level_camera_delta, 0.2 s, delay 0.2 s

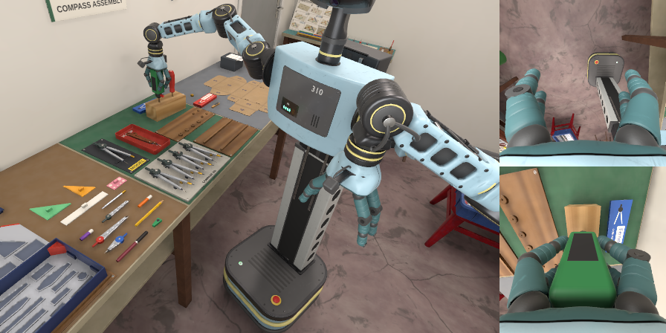R -344 587 1256, 0 100 0, -83 0 56, 36, tips 19 -25 131, 19 26 131, -19 25 130, -19 -24 131. L 212 399 382, 0 100 0, -68 0 73, 112, tips 19 66 131, 19 -66 131, -19 -66 131, -19 66 131. Base. Camera 731, 7 62 78, 99 -11 0

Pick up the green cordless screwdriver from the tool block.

R500489500500500500485t500519494i500471489m500474490r500525490 L500500500i500500500 B500500500
